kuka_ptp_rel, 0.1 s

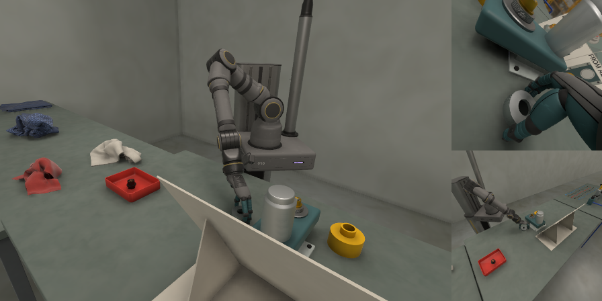R joints 88 47 56 122 -51 8 -10, 432 -170 866, 0 0 -100, 98 18 0, 70, tips 12 -2 105, 18 80 105, 3 80 105. Torso joints 577. Base. Camera 1006 -305 1308, -91 13 -38, 13 99 3

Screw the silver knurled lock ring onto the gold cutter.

GRIP(61.0)
